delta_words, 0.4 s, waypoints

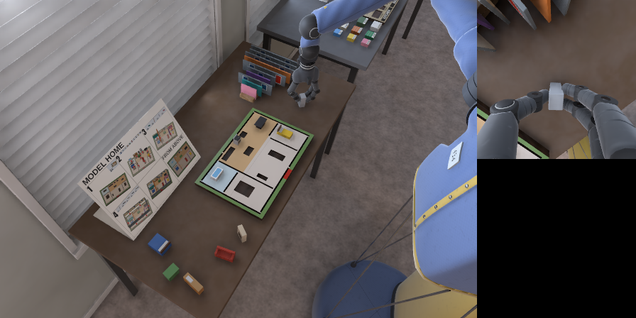R 290 1235 1186, 5 100 1, 98 -5 21, 18, tips 0 -22 176, 15 18 178, -15 19 178. Base. Camera 1285, 1 82 57, 100 -1 0

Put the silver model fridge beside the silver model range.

R left 11 up 11 near 1 cw 1 close 16t500526488i500478491m500481491 B500500500
